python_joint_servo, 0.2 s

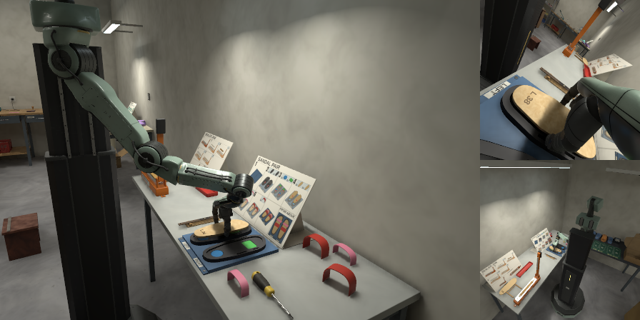R joints -55 33 48 34 -104 -123, 275 460 51, -8 1 -100, -100 1 8, 49, tips 19 11 148, 20 104 150, 8 54 75, -14 51 67. Torso joints 771. Base. Camera 1309 -54 644, -84 48 -26, 50 87 1
arm.servo_j([-0.956, 0.571, 0.832, 0.601, -1.811, -2.151])
arm.gripper.move(0.049)
arm.move_thumb(0.019, 0.011, 0.148)
arm.move_index(0.020, 0.104, 0.150)
arm.move_middle(0.008, 0.054, 0.075)
arm.move_ring(-0.014, 0.051, 0.067)
torso.move(0.771)
base.move(0.000, 0.000, 0.000)

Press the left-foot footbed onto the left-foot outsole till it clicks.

arm.servo_j([-0.946, 0.583, 0.794, 0.619, -1.806, -2.172])
arm.gripper.move(0.034)
arm.move_thumb(0.020, 0.018, 0.148)
arm.move_index(0.020, 0.097, 0.150)
arm.move_middle(0.008, 0.053, 0.076)
base.move(0.000, 0.000, 0.001)
